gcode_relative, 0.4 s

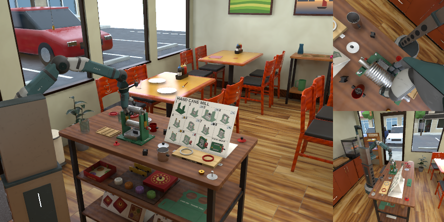R 20 -665 203, 17 -67 -72, -24 68 -69, 38, tips 15 23 124, 24 76 126, 6 76 126. Base. Camera -1565 193 878, 76 -54 -36, -58 -81 -2

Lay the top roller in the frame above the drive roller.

G91 G1 X2.0 Y-1.6 Z-20.6 A1.2 B-0.1 C1.0 S22.8
